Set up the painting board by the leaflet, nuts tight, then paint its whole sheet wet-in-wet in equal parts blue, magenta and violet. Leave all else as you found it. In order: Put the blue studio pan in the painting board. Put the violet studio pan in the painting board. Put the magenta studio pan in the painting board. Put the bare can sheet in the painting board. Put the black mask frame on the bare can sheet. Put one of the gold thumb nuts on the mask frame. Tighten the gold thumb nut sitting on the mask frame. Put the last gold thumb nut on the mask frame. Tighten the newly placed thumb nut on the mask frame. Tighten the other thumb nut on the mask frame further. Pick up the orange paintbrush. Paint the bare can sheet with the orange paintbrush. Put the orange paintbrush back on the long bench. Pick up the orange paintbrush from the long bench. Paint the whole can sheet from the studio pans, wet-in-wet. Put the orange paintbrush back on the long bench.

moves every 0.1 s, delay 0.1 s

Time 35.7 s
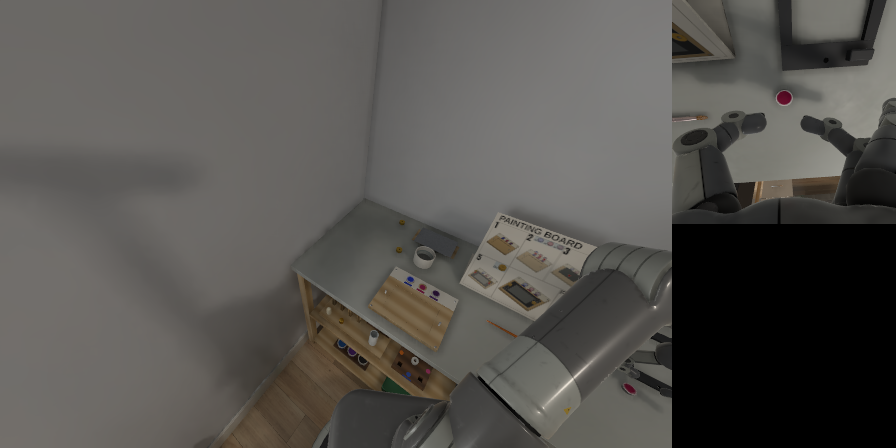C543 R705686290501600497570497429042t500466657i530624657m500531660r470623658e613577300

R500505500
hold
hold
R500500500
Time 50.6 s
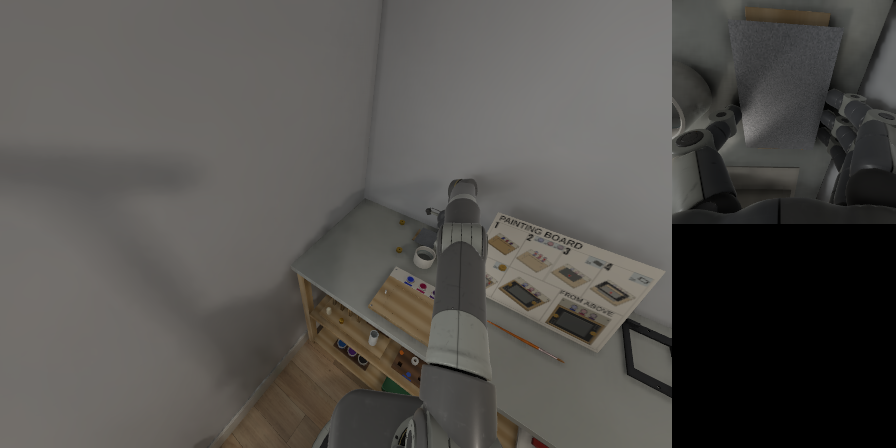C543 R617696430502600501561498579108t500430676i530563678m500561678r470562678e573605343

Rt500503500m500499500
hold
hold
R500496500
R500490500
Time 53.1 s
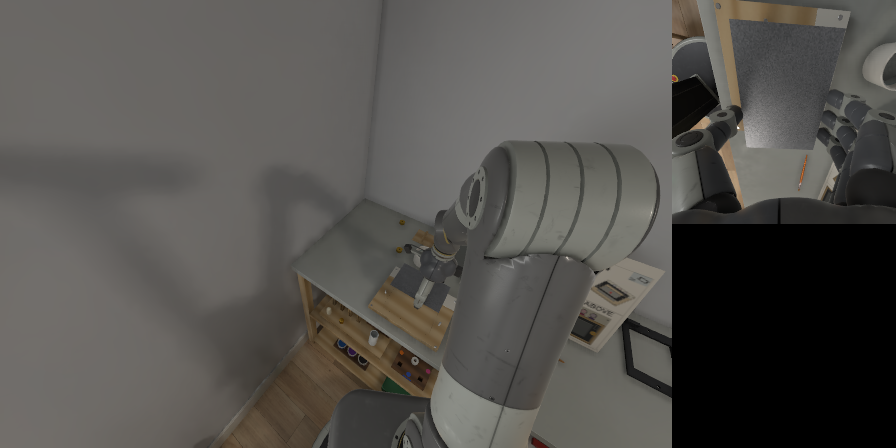C543 R572672355502600503560497580108t500432676i530563678m500563678r470562678e543532290

R493527489
R498520496
R500512499
R500505499
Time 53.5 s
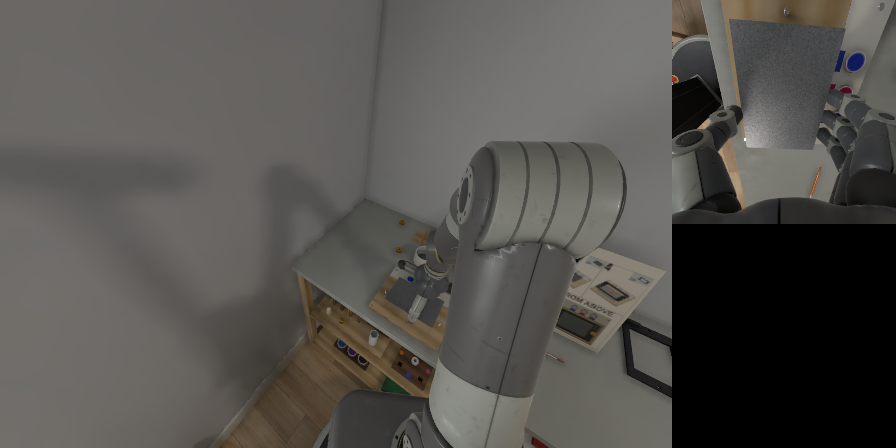C543 R569682350502600502560498580108t500432675i530563678m500562678r470562678e543534294

hold
hold
R500501500
R500509500
R500517501500499501500
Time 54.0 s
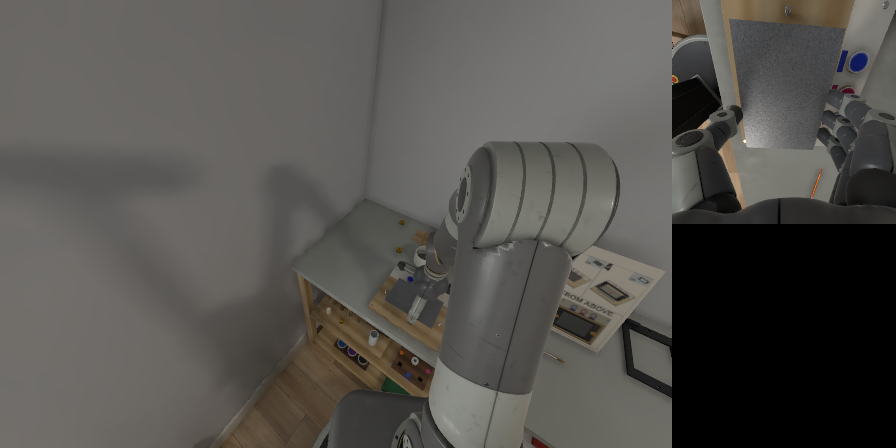C543 R569684350502600502560498580108t500432675i530563678m500563678r470562678e543535296

R500518501
R500513500
R500509499
R500506500
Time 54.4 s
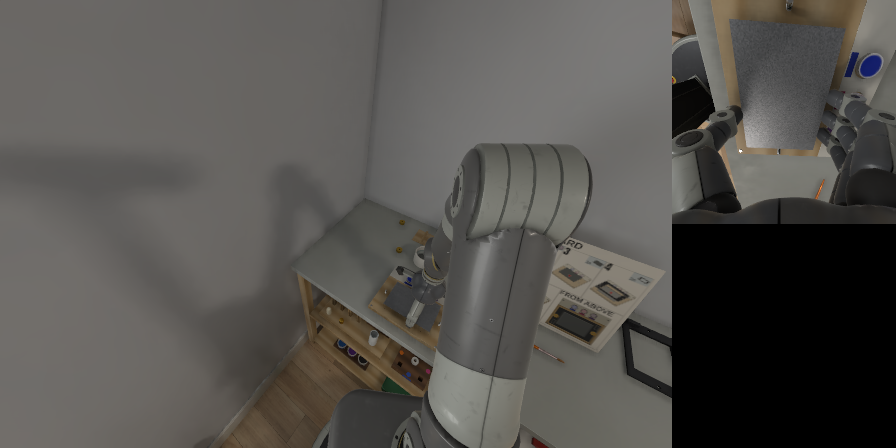C543 R569690350501600501560498580108t500432676i530563678m500563678r470562678e545538301

R500503500
hold
hold
Rt500502500i500499500r500499500
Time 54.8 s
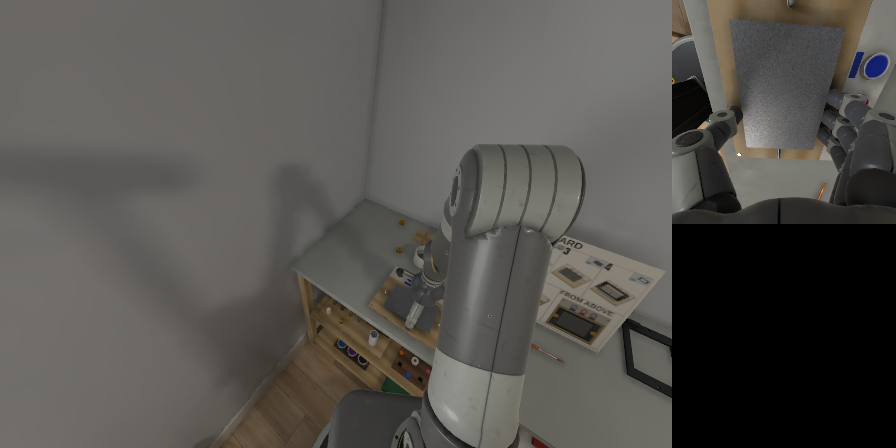C543 R569692350501600502560498580108t500432676i530563678m500562678r470562678e545539302

Rt500501500i500500501m500500501r500500501
Rt500498500i500502500m500502500r500502500
R500499500t500497500i500503500m500503500r500503500
R500496500t500495500i500504500m500504500r500504500
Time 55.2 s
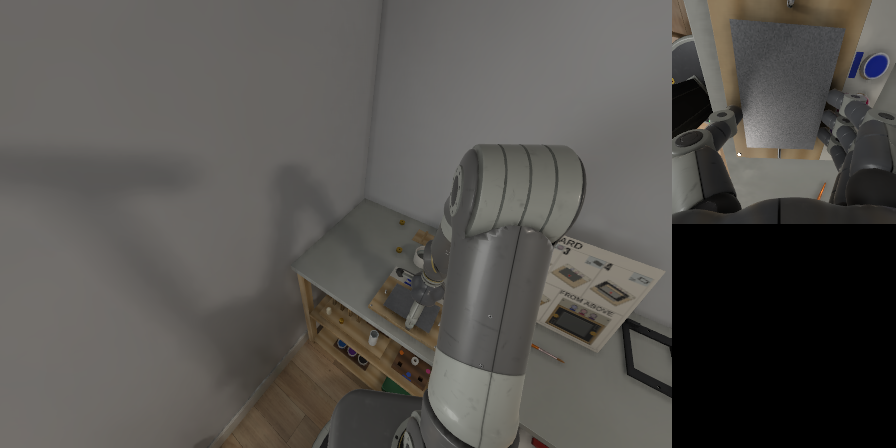C543 R569692350501600502560498580109t500431675i530564678m500564678r470563678e545539302

R500492500t500493500i500507500m500508500r500509500
R500481500t500496500m500506500r500507500
R500472500
R500469500t500501500
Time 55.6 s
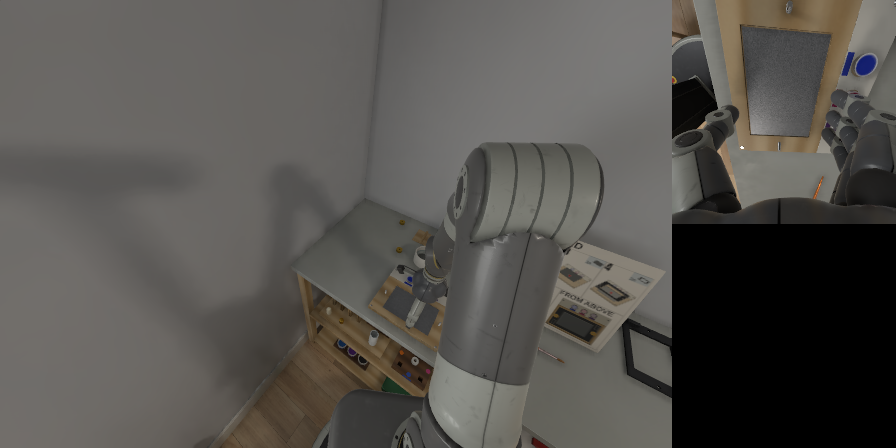C543 R569685350501600502560498580122t500425676i530570678m500570678r470571678e544536298

R500473500
R500481500
R500489500
R500495500
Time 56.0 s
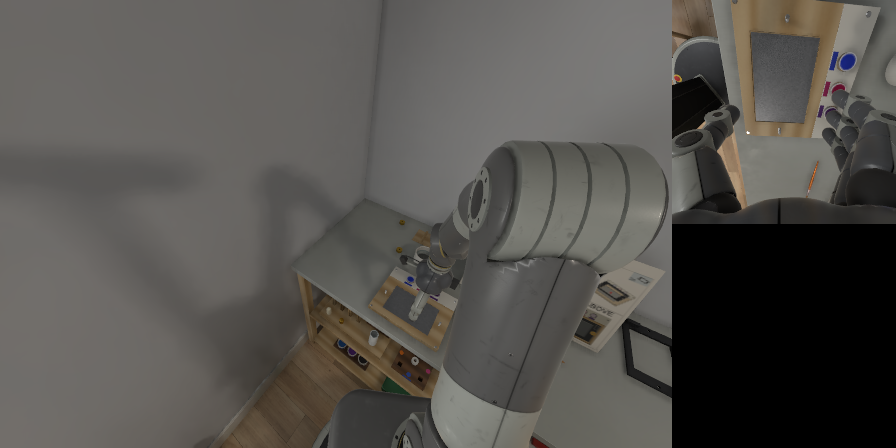C543 R569675350501600502560498580121t500427676i530571678m500571678r470571678e543532289

hold
R500500500
hold
Ri500501500m500501500
Rt500497501i500509499m500504500r500509499
Rt500494502i500521496m500510500r500524496
Rt500485501i500536490m500515500r500539488
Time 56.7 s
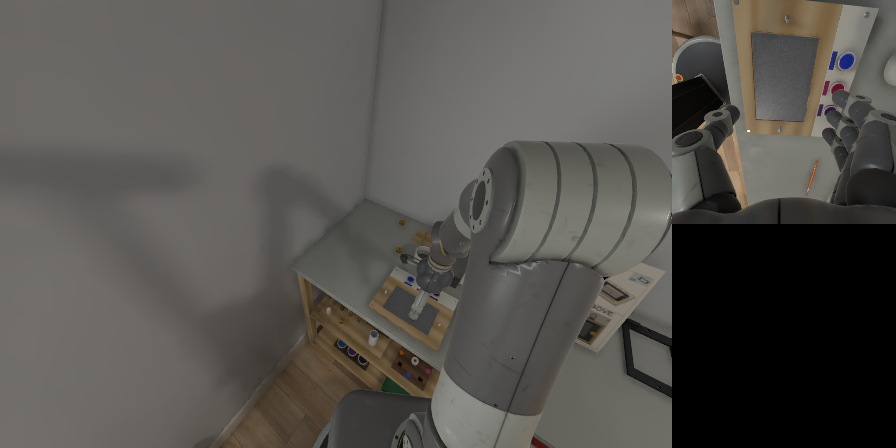C543 R569674350501600502560498580125t500425676i530576678m500573679r470576678e543532288

Rt500485500i500542482m500515499r500537485
Rt500490500i500533482r500526486
Rm500504500
Rt500497499r500508494
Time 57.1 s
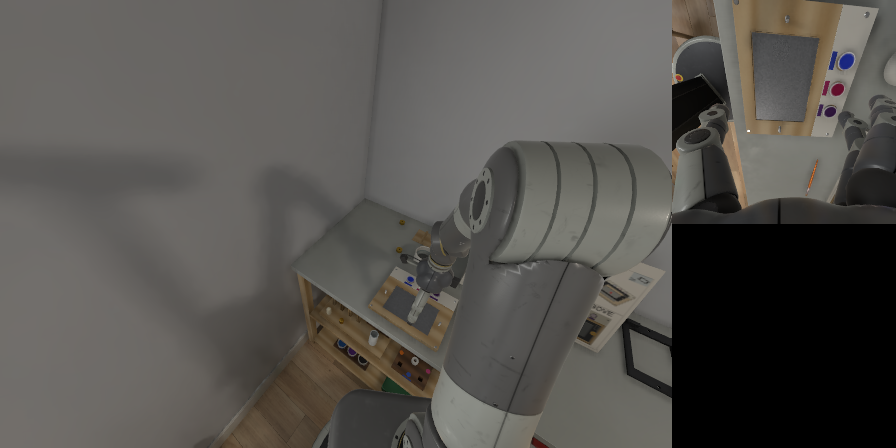C543 R569674350501600502560498580152t500411677i530618663m500589678r470615664e543532288

Rr500506495
R500499500t500502499m500495500
R503495499500502500500t500511500m500488500
R507490497500504500500t500512500m500488500
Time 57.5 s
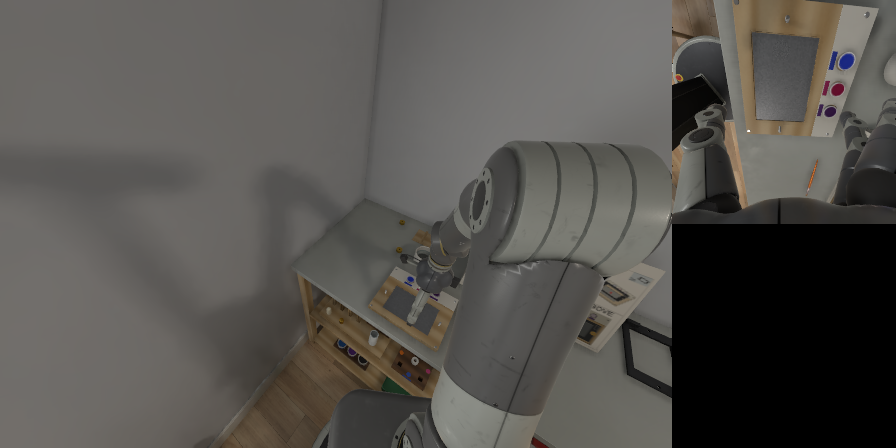C543 R569674350501600502560498580152t500409676i530624657m500589678r470623658e543532288

R519488493501510501500t500510500m500489500
R532489489501517502500t500508499m500489499
R540492485502522502500t500507499m500489499
R544495484502524502500t500506500m500489500
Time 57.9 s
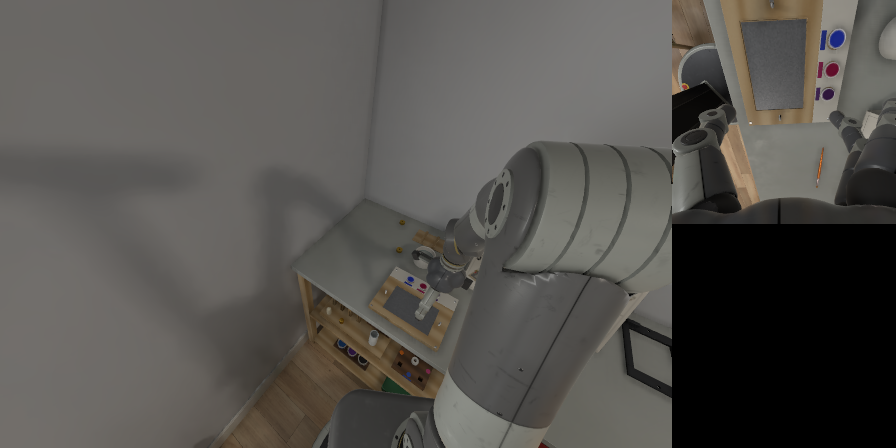C543 R577670347500600503572498570128t500422676i530624657m500573678r470624657e545530284

R546497483502525502500t500507500m500487500
R548499483503526501500t500507500m500487501
R549500482503526501500t500508500m500488500
R548500482503526501500t500509500m500488500
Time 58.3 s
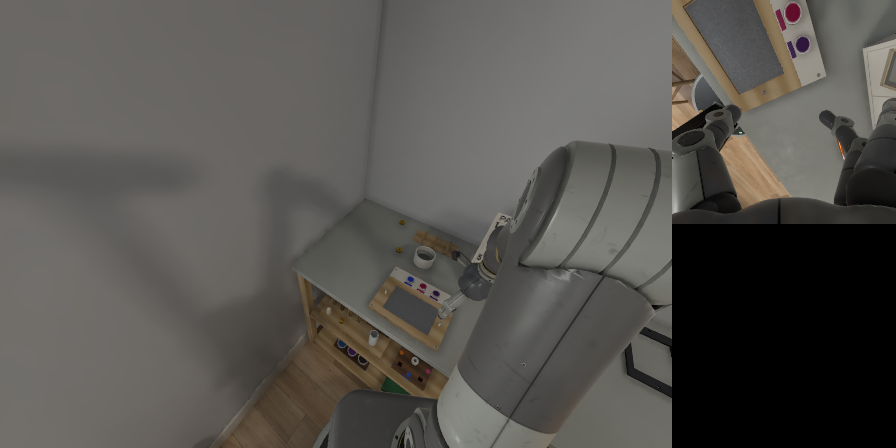C543 R597668339499600507593499537105t500429676i530624657m500558678r470624657e550530283

R548500482504527500500t500509500m500488500
R549500482504527499500t500509500m500488500
R548500481503526499500t500510500m500488500
R548500482503526499500t500510500m500488500
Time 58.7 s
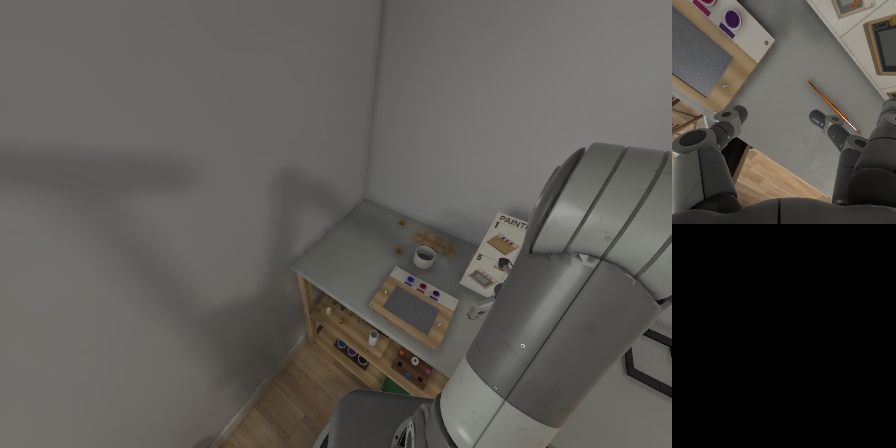C543 R619668331501599513600499497082t500439676i530624657m500544678r470624657e556532285

R548500483503527498500t500510500m500488500
R548500483503527498500t500510500m500488500e513509514
R547500482503526498500t500511500m500495500e514510515
R548500482503526497500t500512500m500496500
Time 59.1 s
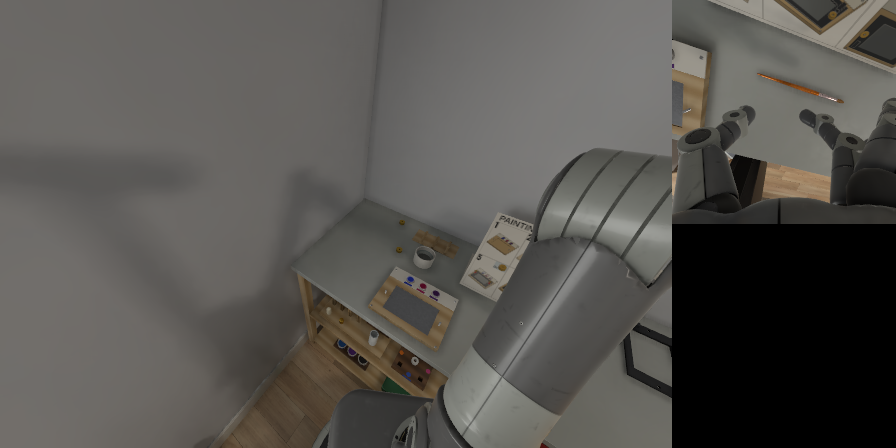C543 R640668323508599515590499457057t500450676i530624657m500530678r470624657e563535291

R548500483503526497500t500512500m500498500
R548500483503526496500t500513500
R547500483502526496500t500513500
R547499483502527496500t500501499i500499501m500497499r500499502
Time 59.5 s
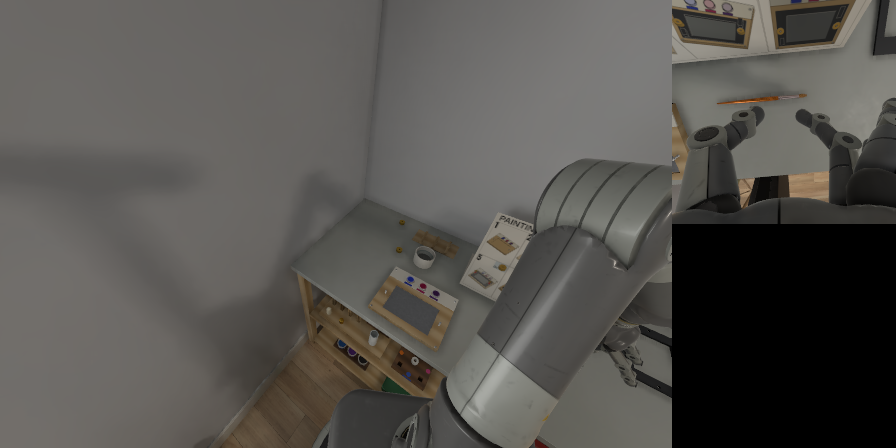C543 R665668314519597514562499421038t500465676i530624657m500526678r470624657e573543299

R548500483502527496500t500504500i500500499m500499500r500501500
R548500484501526496500t500503499i500499500m500498499r500499501
R548500484501526496500i500498502r500497503
R547500484500527495500t500501500i500501499r500499500
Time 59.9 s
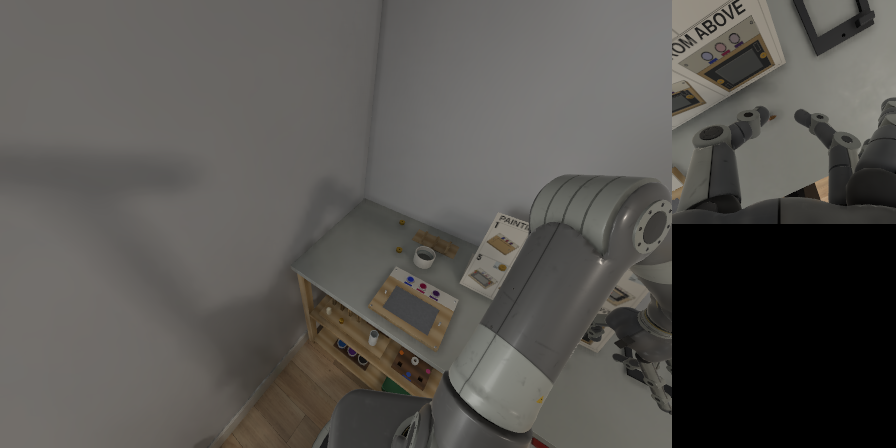C543 R683668307526596507530499405033t500469676i530623658m500525678r470625657e580551306

R548500484500527495500t500501500i500499502r500501499
R548500485500526495500t500502500i500500499m500502501r500504497
R548502483499526496500t500501500i500501499m500499500r500503497
R548503484499525496500t500501500i500499500m500499500r500502498
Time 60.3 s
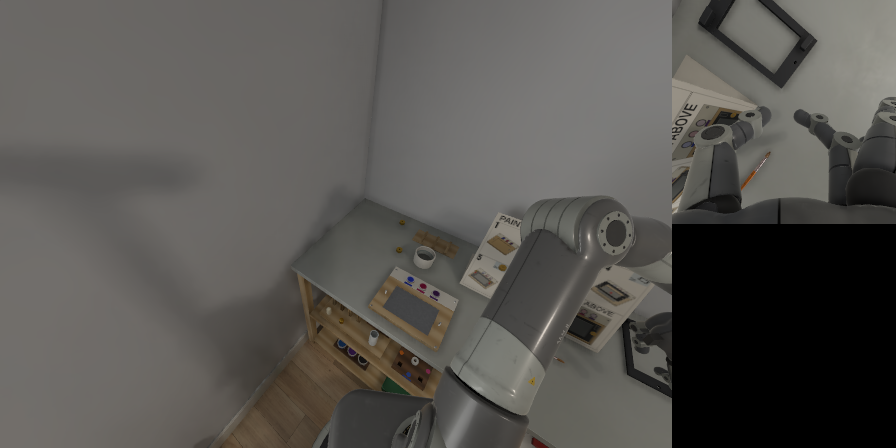C543 R705668299532595495488499401030t500471676i530622660m500524677r470621661e591567315

R546505485499524495500t500501500i500502498m500501500r500502498
R543508486499523496500
R536512488499520497500i500503498
R529516490499516497500
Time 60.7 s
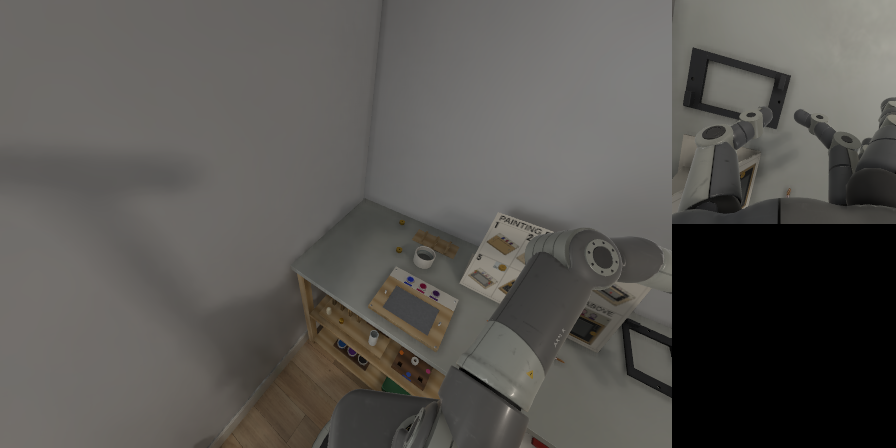C543 R725670292532593481452498412029t500472676i530623658m500524678r470624658e606588316

R519517493499510497500
R511517497499505498500
R505513499
R501508499
